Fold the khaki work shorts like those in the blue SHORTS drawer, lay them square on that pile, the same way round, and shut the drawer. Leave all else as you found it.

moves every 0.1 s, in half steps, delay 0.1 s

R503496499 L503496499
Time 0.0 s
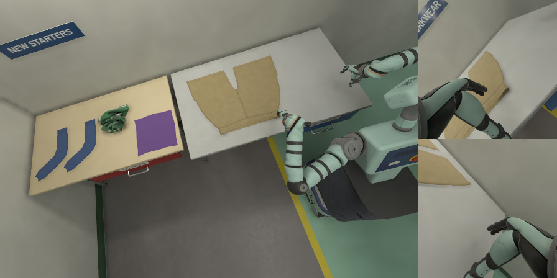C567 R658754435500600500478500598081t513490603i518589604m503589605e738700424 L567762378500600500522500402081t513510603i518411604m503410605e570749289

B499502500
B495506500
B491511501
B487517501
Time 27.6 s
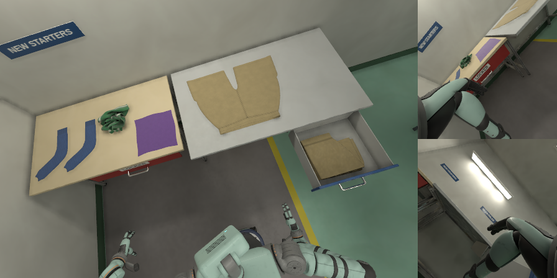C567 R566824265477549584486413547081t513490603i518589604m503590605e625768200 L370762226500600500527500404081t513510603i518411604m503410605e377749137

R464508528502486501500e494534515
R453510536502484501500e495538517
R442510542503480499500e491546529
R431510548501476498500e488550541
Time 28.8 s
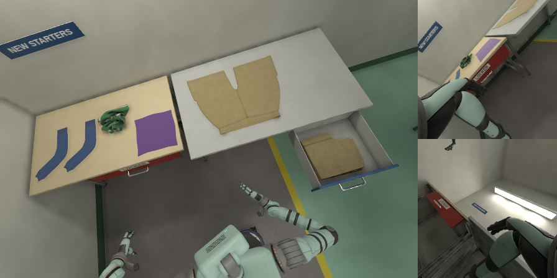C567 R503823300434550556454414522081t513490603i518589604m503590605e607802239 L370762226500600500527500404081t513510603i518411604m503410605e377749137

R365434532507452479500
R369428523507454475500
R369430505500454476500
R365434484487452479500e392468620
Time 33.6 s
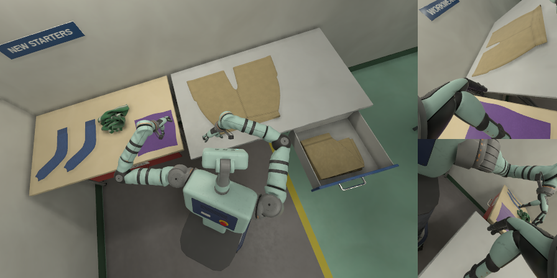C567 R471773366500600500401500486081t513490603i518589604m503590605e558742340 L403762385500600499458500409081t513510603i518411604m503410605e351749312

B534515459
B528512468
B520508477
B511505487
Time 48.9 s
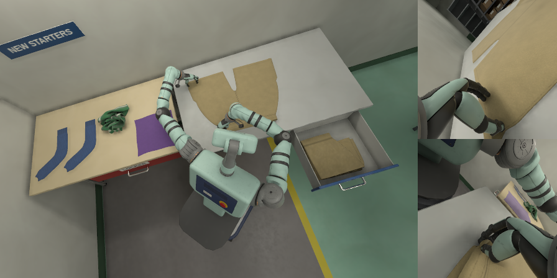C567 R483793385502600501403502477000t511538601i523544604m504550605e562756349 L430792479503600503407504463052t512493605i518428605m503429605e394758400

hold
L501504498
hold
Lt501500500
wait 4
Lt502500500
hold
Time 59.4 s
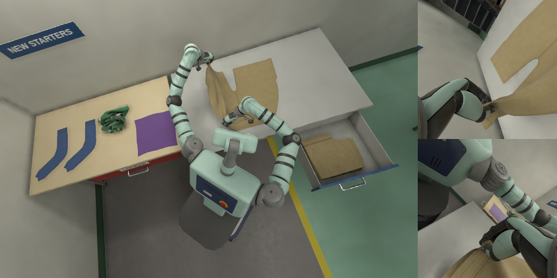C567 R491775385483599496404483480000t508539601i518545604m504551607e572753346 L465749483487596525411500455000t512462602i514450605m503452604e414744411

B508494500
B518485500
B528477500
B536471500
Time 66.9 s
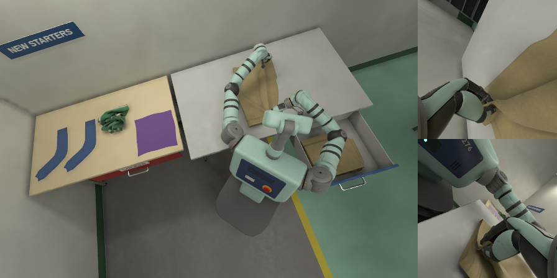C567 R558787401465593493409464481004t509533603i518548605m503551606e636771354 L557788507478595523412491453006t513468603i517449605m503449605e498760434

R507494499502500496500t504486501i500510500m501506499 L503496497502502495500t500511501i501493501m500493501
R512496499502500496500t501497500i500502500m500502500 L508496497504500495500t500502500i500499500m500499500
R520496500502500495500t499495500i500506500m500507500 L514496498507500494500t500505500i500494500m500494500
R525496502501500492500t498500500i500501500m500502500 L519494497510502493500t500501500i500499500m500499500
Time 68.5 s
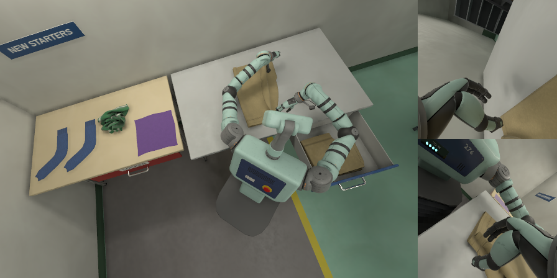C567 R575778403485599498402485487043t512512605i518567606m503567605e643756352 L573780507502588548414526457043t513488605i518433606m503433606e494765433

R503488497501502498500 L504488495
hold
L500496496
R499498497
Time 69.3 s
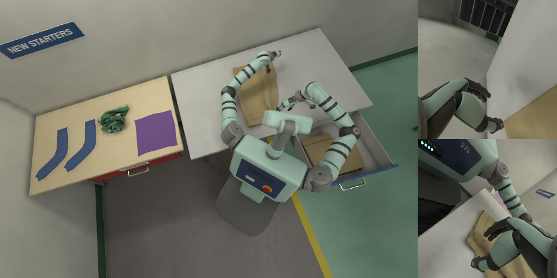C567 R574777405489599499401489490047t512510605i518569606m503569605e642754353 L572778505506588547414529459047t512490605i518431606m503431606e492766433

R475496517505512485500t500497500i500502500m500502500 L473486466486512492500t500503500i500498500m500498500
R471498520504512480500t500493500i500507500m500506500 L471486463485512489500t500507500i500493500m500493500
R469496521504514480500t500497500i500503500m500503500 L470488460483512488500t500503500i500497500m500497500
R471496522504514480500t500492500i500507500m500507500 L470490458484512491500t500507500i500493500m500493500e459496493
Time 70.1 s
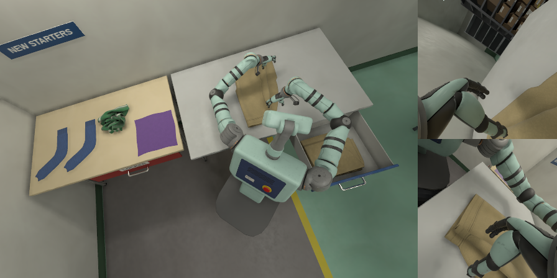C567 R563777415516599504402516508072t512497605i518582606m503581605e628743362 L561775489525593526412533467072t512503605i518418606m503418606e473765430

R482498516503506493500t501496499m500504500 L481494470493506497500i500496499
R484498517502504495500t500496499i500504499m500505500 L484496471495504498500t500505499i500495499m500495500
R486502516502502496500t500497499i500502499m500504500 L484500473496502498500t500502500i500498500m500498500
R487510514t500497499i500502499m500503500 L485512476t500503499i500498499m500497500
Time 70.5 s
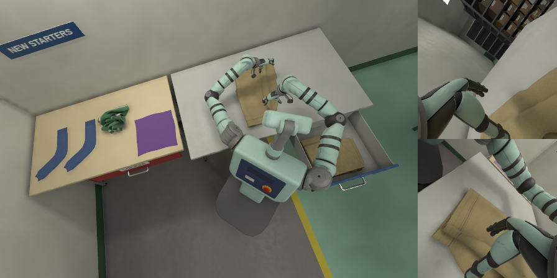C567 R559778419521598504403520511081t513492604i518585606m503587605e622741365 L557776483528593522411534468081t512508604i518412605m503413605e466764427

R487518514i500504499m500503500e478508510 L487524479t500501500m500499500
R492530512 L490534483t501502499m500498500
R494538508m500501500 L491538485i500497499
R496532505t500499500 L494532489
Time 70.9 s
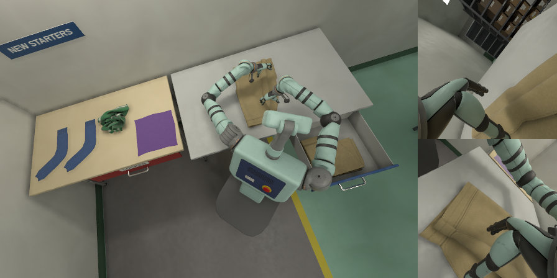C567 R557785423521598504403520511081t513490603i518588605m503589606e618744366 L554783479528593522411534468081t513510603i518414605m503411605e461767425

R498522504 L498520490t500501500m500499500
R500508500 L499508493
hold
hold
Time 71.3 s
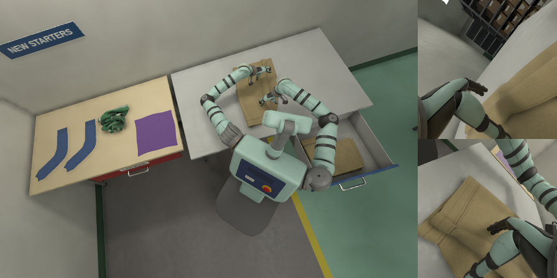C567 R557788423521598504403520511081t513489603i518588605m503589606e618746367 L554787478528594522411534468081t513511603i518412605m503411605e460768424

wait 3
L501496498
hold
L501496498
hold
hold
R503498497 L505498498
R507500499 L509498500
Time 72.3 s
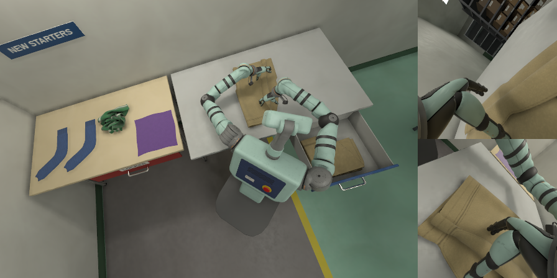C567 R557788423521598504403520511081t513489603i518588605m503589606e618747366 L554787479528594522411534468081t513511603i518412605m503411605e461769424

R515500500 L515498500
R520498500 L520498500
R522496501 L523496502
R525496502 L527496503
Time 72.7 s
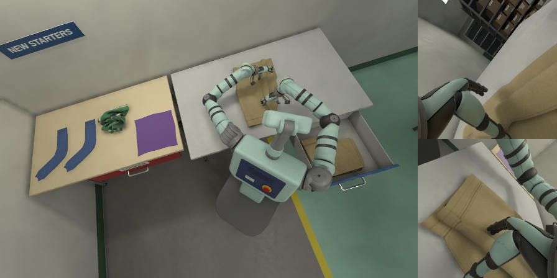C567 R561788424521598504403520511081t513489603i518588605m503589606e620747366 L558787480528594521411534468081t513511603i518412605m503411605e465770426

R527496503 L529496504
R530496502 L530496502
R530496502 L531494503
R528496501 L531494503
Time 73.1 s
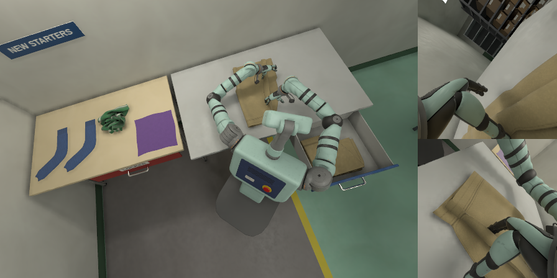C567 R567788426521598505403520511081t513489603i518588605m503589606e623748365 L565787481528594521411534468081t513511603i518412605m503411605e471771428

R528496501501502498500 L529494504
R525496502 L527494503
R520496500500500500500 L521496503
R513496499 L513496499
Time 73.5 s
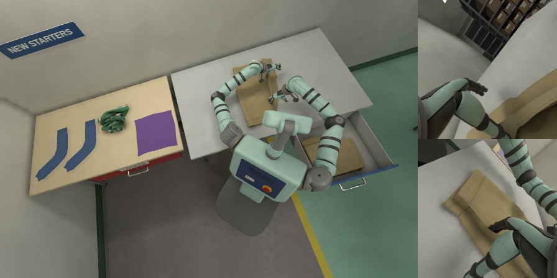C567 R573788426521598504403521512081t513489603i518588605m503589606e625748364 L571787483528594521411534468081t513511603i518412605m503411605e477772430

R507496499
hold
hold
L501496498
hold
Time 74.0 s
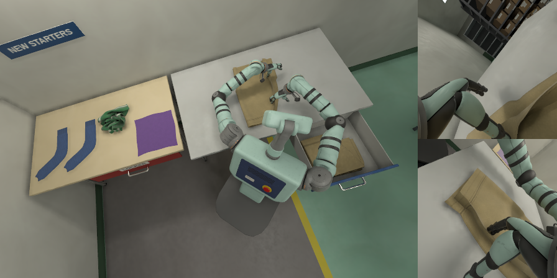C567 R573788427521598504403521512081t513489603i518588605m503589606e626748363 L571787483528594522411534468081t513511603i518412605m503411605e478772430

hold
hold
R505498498 L505496498
R510498498 L512496499
R518496499 L519496502
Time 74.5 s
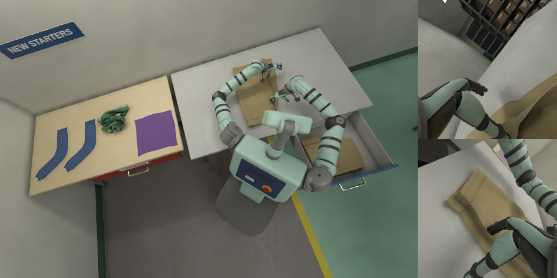C567 R574788427521598504403521512081t513489603i518588605m503589606e626748363 L572787483528594522411534468081t513511603i518412605m503411605e479772430

R522496501 L524496504
R523496502 L529496504
R526496501 L531496505
R526496501 L530494502
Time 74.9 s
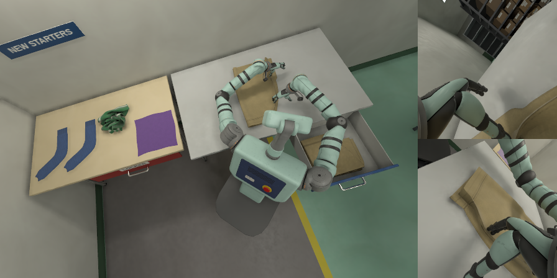C567 R578788428521598505403521512081t513489603i518588605m503589606e627748363 L577787484528594521411534468081t513511603i518412605m503411605e484772431

R523496502 L527494503
R522496501 L527496503
R521494498 L525494502
R519492497 L522494501
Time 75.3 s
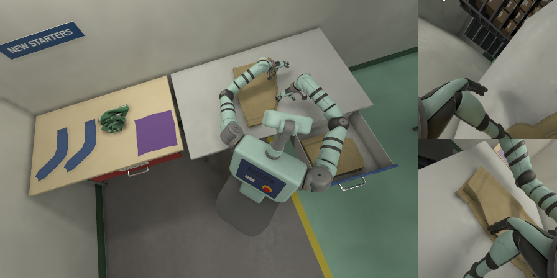C567 R584788429521598505403521512081t513489603i518588605m503589606e629749362 L584787486528594521411534468081t513511603i518412605m503411605e491772432

R516488498 L520492500
R514482498 L520486500
R515478496 L518480499
R513476495 L515474496
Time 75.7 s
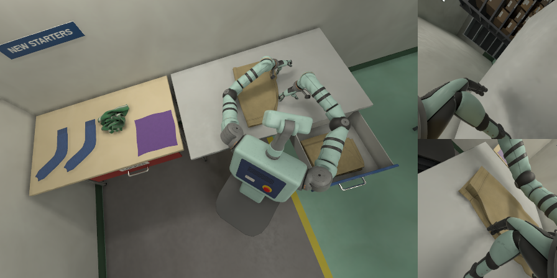C567 R588785429521598504403521512081t513489603i518588605m503589606e631747361 L589785487528594521411534468081t513511603i518412605m503411605e497770432

R509474495 L511472496
R506478496 L508476497
R504486495 L506484496
R502492495 L503488497
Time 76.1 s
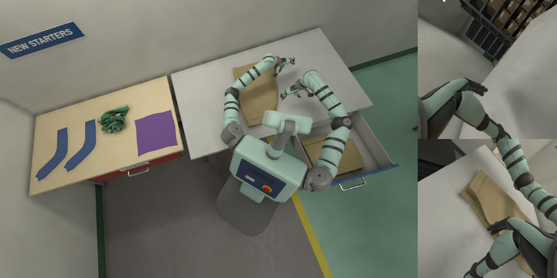C567 R589781428521598505403521512081t513489603i518588605m503589606e631745360 L591781487528594522411534468081t513511603i518412605m503411605e499768433

R502494496
L500496496
hold
L499496497
R497494492 L496494498497496501500
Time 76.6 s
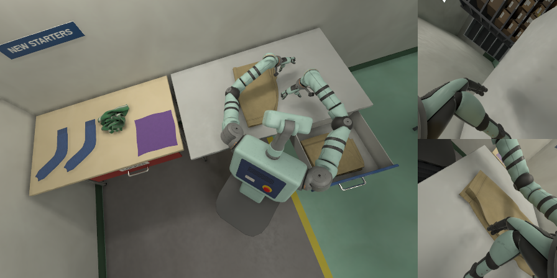C567 R590780428521598504403521512081t513489603i518588605m503589606e631745360 L591780487528594522411534468081t513511603i518412605m503411605e499768433

R495490487500498500500 L491490500497490503500
R491486481498496499500 L483486503495486502500
R486484476496496500500 L479486504492482503500
R484482473496494500500 L476486505491476505500
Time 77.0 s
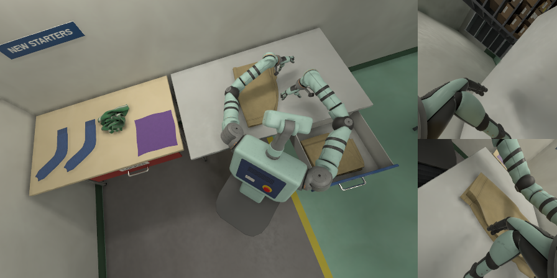C567 R588779426522598504403521510081t513489603i518588605m503589606e632743360 L589778488525595520414531460081t513511603i518412605m503411605e498766433

R483482470497494501500 L473486508489474506500
R483484470497494501500 L473486508488474503500
R482486472496494500500 L473488506489474504500
R479488473496494500500 L473488506489474504500
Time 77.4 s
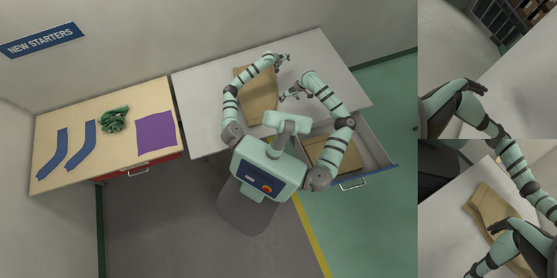C567 R585776421521598503402521506081t513489603i518588605m503589606e633742359 L583777490519597517422525443081t513511603i518412605m503410605e496763434

R477488472497496501500 L475490507488474501500
R479490473497496501500e501492498 L475492507489474500500
R479492473497494501500 L473492506491474500500
R479494473497494501500 L473494506491474500500
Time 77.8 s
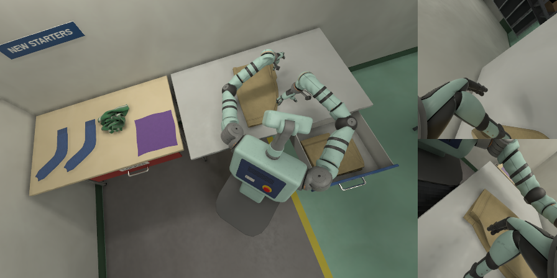C567 R580774415521598501402521501081t513489603i518588605m503589606e634740358 L577775492515598511434518427081t513511603i518412605m503410605e494760434

R478494475497494501500 L476496505489474500500
R476496474500494500500 L474496504490472498500
R475500473500494500500 L472498505489468495500
R472502474500494500500 L472500503489468495500
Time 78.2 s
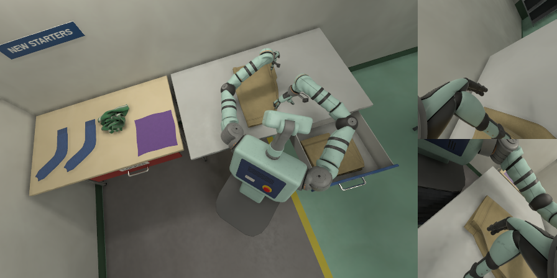C567 R574774409521598501402521496081t513489603i518588605m503589606e634739358 L571775494514599506454512412081t513511603i518412605m503410605e492758434

R469504475500494500500 L472502503490466493500
R469506475499494502500 L471504502490466493500
R473508477499494502500 L471506502488468492500
R480510480 L475508502491470491500
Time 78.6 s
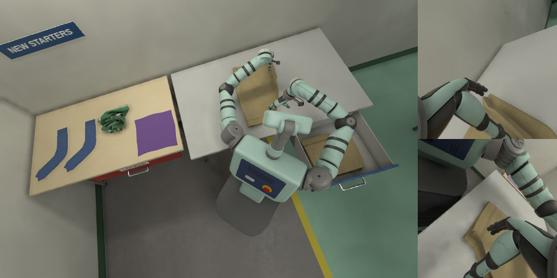C567 R567775404521598502403521491081t513489603i518588605m503589606e632740359 L564777495519598501479505402081t513511603i518412605m503410605e489758434

R487512485500498500500 L479510504492474492500
R493518490 L483512503495480496500
R497524492 L488518503496486498500
R499526493 L493528501498492499500
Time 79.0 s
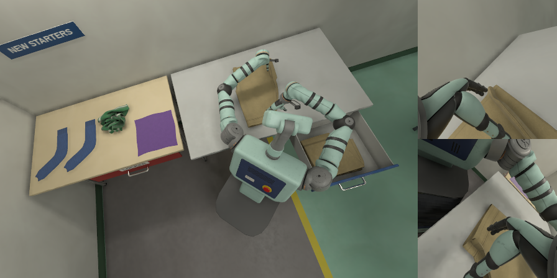C567 R564780402521598502403521490081t513489603i518588605m503589606e632743360 L560780496524597500497501400081t513511603i518412605m503410605e487759434

R498526495 L497536501
R498522495 L499536502500500500500
R501514498 L500532500
R504506500 L505518498
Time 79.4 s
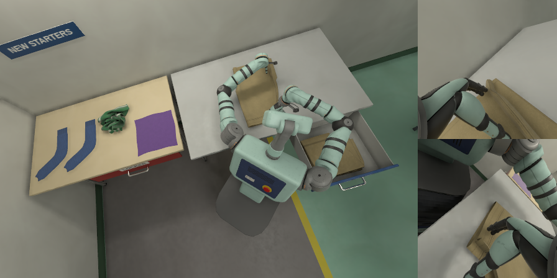C567 R564785401521598502403521490081t513489603i518588605m503589606e633746360 L559788497524597500500500400081t513511603i518412605m503410605e487762433

R507500499 L510504498
R513498499 L515496500
R520498500 L519498502
R522500501 L523498502
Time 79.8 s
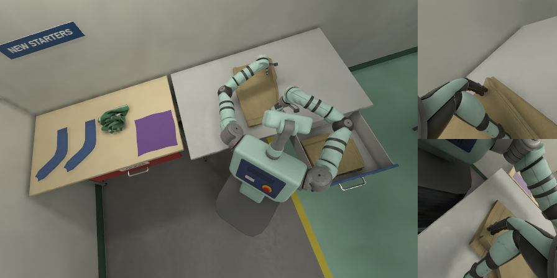C567 R566786402521598502403521490081t513489603i518588605m503589606e634747359 L562791498524597500500500400081t513511603i518412605m503410605e490764434

R522500501 L526498501
R523500502 L523498502
R523500503 L523498502
R521500503 L523496502
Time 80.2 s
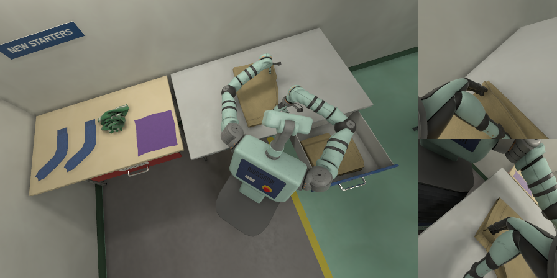C567 R571787403520598502403521490081t513489603i518588605m503589606e637748357 L567791499524597500500500400081t513511603i518412605m503410605e496764434

R519500502 L522498501
R515498500 L518498499
R511498500 L512496499m501500500
L505496498
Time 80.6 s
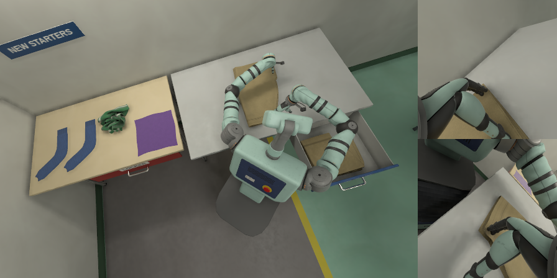C567 R575787404520598502403520490081t513489603i518588605m503589605e638749356 L571791500524597500500500400081t513511603i518412605m503410605e500764434

hold
hold
R503482497 L502484496
R505466498 L503470497
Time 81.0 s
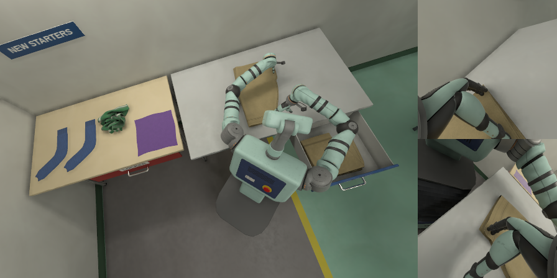C567 R575787404521598502403521490081t513489603i518588605m503589605e638748356 L572791500524597500500500400081t513511603i518412605m504410605e501763434

R510460498500502500500 L503460497
R513462499499504502500t500501500m500499500 L502456495502502501500t500499500m500501500
R520464500500510504500 L502456490503508503500e508476501
R525466502502516505500t500502501i500499501m500498500 L502456486504512506500t500498500i500501500m499502500
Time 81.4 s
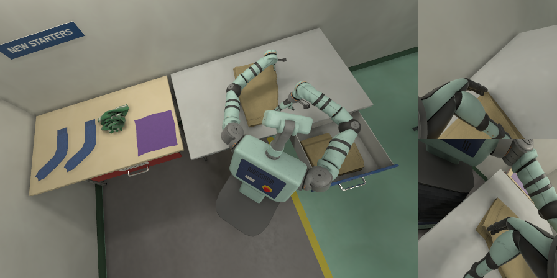C567 R578779404520598501402520492081t513490603i518588605m503589605e640743354 L573783500524597500498501400081t513510603i518412605m504411605e502759434

R529470504503522508500 L501458478507516510500
R533476504501530512500t500502501i500498501m500498500 L502464475508522512500t500498501i500502500m500503500
R535482505501534513500t500504501i500497501m500499500 L501474472508524512500m500502500
R535488505501534513500t500508502i499494502m500498500 L500480471510524513500t500498501m500502500
